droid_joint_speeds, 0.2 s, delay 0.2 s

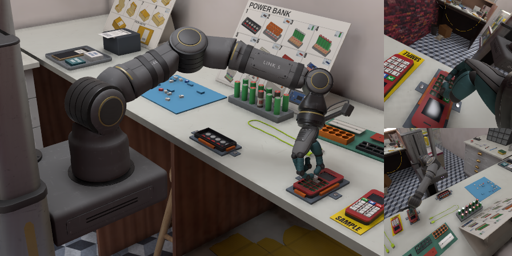R joints -7 71 -66 70 26 81 145, 424 -315 35, 10 -41 -91, -99 5 -13, 0, tips 15 30 91, 15 47 92, 6 36 58. Torso joints 506. Base. Camera -417 -909 640, 57 70 -44, 77 -63 0

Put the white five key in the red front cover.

[0.00, 0.00, 0.00, 0.00, 0.00, 0.00, 0.00, 1.00, 0.000, 0.000, 0.000, 0.000, 0.000, 0.000, 0.000, 0.000, 0.000, 0.000, 0.000, 0.000, 0.00]
